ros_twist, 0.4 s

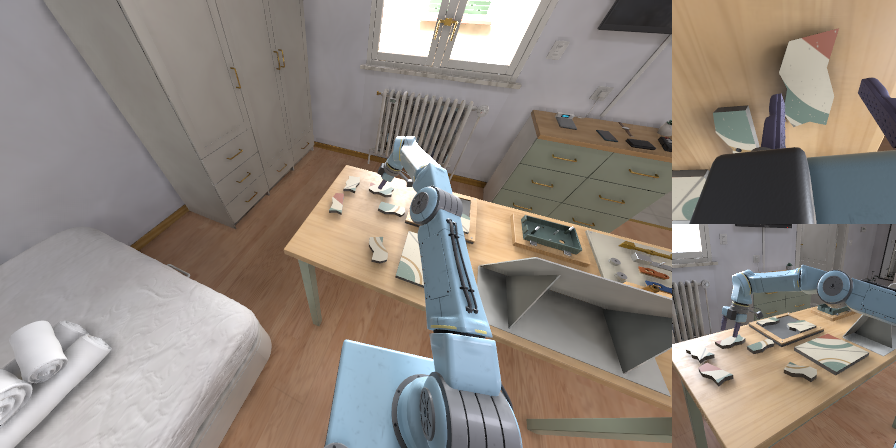R 789 168 54, 7 29 -95, 100 -7 5, 68. Base. Camera 16 201 660, 65 14 -75, 21 -98 0

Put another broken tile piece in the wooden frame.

twist: {linear: {x: -0.007, y: 0.002, z: -0.065}, angular: {x: 0.00, y: 0.02, z: -0.11}}
gripper: {position: 0.068}
cmd_vel: {linear: {x: 0.000, y: 0.000}, angular: {z: 0.000}}
